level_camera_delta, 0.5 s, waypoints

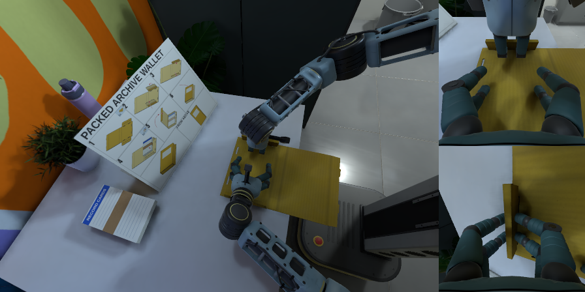R 65 626 361, 12 92 36, -28 38 -88, 7, tips 18 -12 129, 19 11 128, -19 11 128, -19 -12 129. L 31 614 253, 26 52 81, 95 0 -31, 79, tips 18 48 131, 19 -48 131, -19 -48 131, -19 48 131. Base. Camera 644, -11 87 48, 99 13 0

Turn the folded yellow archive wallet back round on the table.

R497496492510500497493t501522487i500471482m500471482r500535474 L501508501500500500499t500500500i500500500m500495500r500502500 B500500500
